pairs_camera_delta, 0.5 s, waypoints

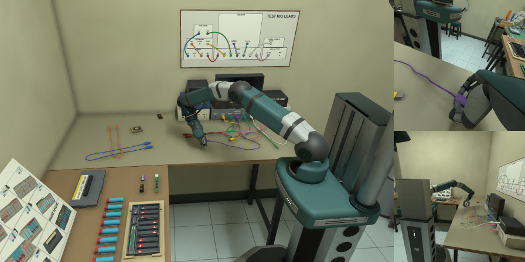R 45 56 1440, 39 63 67, 10 70 -71, 7, tips 18 31 106, 18 62 108, 6 44 65. Base. Camera 1633, 2 -86 -51

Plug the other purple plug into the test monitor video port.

position x=-1 y=-16 z=-4 rotation rx=+30.0 ry=+44.0 rz=+32.7 grip=-7 thumb thumb_x=+1 thumb_y=+9 thumb_z=-4 index index_x=+2 index_y=-11 index_z=-5 middle middle_x=+0 middle_y=+1 middle_z=-1 | base forward=+0 left=+0 turn_left=+0.0
